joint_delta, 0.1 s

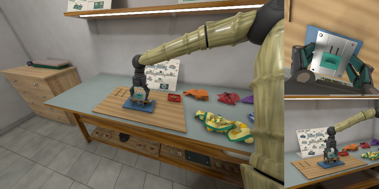R joints 139 24 45 103 -48 -66 75, 705 -63 96, 1 1 -100, -39 -92 -1, 95. Torso joints 395. Base. Head -7 32. Camera 139 -11 464, 84 -10 -54, -12 -99 0

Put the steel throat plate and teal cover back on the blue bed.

R500500500500500500500516 B500500500
